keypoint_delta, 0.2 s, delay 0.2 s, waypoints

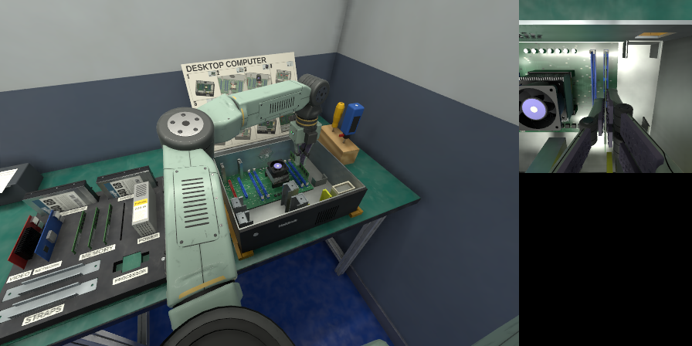R 141 468 551, 0 100 -1, 93 0 36, 2. Base. Camera 512, 0 69 72, 100 0 0

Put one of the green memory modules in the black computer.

R501505499504501504496501500 B500500500
